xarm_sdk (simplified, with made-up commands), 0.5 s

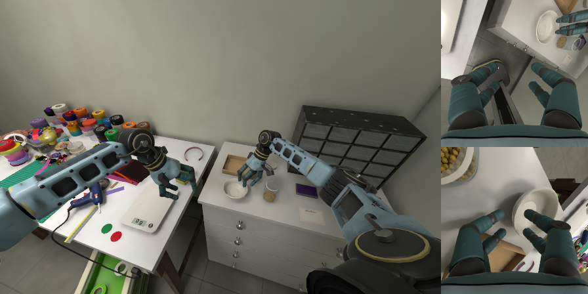R 509 -382 51, 0 41 -91, 0 91 41, 30, tips 19 -24 131, 19 23 131, -19 23 131, -19 -23 131. L 491 -106 196, -10 -39 -92, -24 -88 40, 52, tips 19 34 131, 19 -34 131, -19 -34 131, -19 34 131. Camera 130 -44 642, 69 -37 -62, -48 -88 0
right.set_servo_cartesian([509.0, -382.1, 51.2, 156.0, 0.0, -179.9])
right.set_gripper_position(229)
right.move_thumb(18.6, -23.5, 130.6)
right.move_index(18.6, 22.8, 130.9)
right.move_middle(-18.6, 22.7, 130.9)
right.move_ring(-18.6, -22.8, 130.9)
left.set_servo_cartesian([491.1, -105.6, 196.0, 156.3, -0.2, -15.1])
left.set_gripper_position(395)
left.move_thumb(18.6, 34.1, 131.1)
left.move_index(18.6, -34.0, 131.2)
left.move_middle(-18.6, -34.0, 131.2)
left.move_ring(-18.6, 34.0, 131.2)

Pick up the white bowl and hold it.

right.set_servo_cartesian([508.6, -373.0, 30.5, 156.1, 0.1, -179.9])
right.set_gripper_position(106)
right.move_thumb(18.6, -15.8, 130.6)
right.move_index(18.6, 13.5, 130.9)
right.move_middle(-18.6, 13.5, 130.9)
right.move_ring(-18.6, -13.5, 130.9)
left.set_servo_cartesian([490.9, -105.8, 196.1, 156.3, -0.2, -15.2])
left.set_gripper_position(397)
left.move_thumb(18.6, 34.0, 130.8)
left.move_index(18.6, -34.2, 130.7)
left.move_middle(-18.6, -34.2, 130.7)
left.move_ring(-18.6, 34.2, 130.7)
